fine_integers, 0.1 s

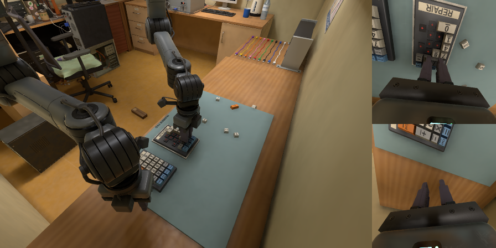R 348 -270 100, 0 0 -100, 87 49 0, 28. L 319 12 54, -1 0 -100, -1 100 0, 16. Base. Camera 526 -348 537, -35 61 -71, 85 52 2
34804,-27042,9995,-15782,-27130,-51,2819,31872,1239,5364,89,-31364,21,1626,0,0,0

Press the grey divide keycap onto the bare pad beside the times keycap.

34795,-27038,9991,-15781,-27130,-50,2819,31879,1256,5274,90,-31407,-50,2626,0,16,1
